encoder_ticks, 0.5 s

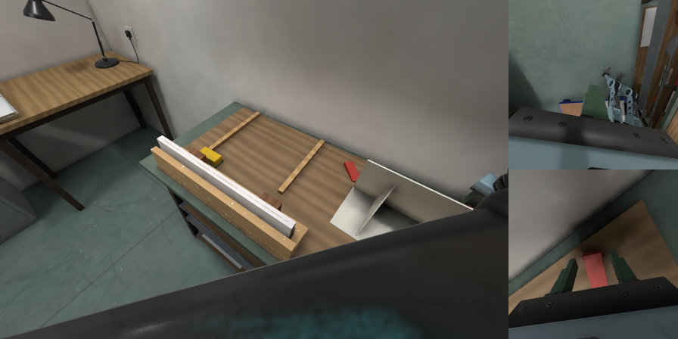R joints 64 83 -95 50 108 -47 39, 259 -812 843, 5 -19 -98, -97 -26 0, 58. L joints 67 96 -50 118 101 -99 42, 286 482 1091, -11 -4 -99, 30 -95 0, 0. Torso joints 506. Base. Head -14 49. Camera 105 -20 1428, 64 -16 -75, -25 -97 0
2771,2998,969,2619,3277,1510,2492,58,2811,3139,1481,3392,3194,918,2523,0,506,0,0,2048,1885,2603

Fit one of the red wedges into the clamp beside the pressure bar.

2810,2966,870,2582,3344,1544,2464,58,2811,3139,1481,3392,3194,918,2523,0,506,0,0,2048,1885,2603
